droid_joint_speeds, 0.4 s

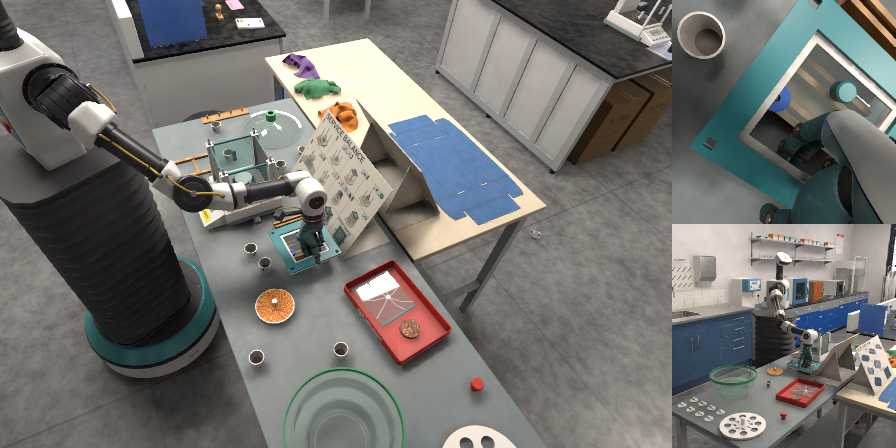R joints 21 46 55 34 -86 -93, 323 -677 61, -26 -66 -71, 25 67 -70, 34, tips 15 22 124, 24 71 125, 6 71 125, -10 40 66, -21 39 60. Torso joints 443. Base. Camera -242 -1171 1123, 51 39 -76, 66 -75 6

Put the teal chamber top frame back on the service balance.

[-0.05, -0.09, 0.11, -0.30, -0.01, 0.13, 0.90, 0.005, 0.044, -0.012, -0.002, -0.020, -0.006, 0.000, -0.017, -0.007, 0.000, 0.000, -0.005, -0.001, 0.002, -0.005, 0.000, 0.000, 0.000, 0.000]
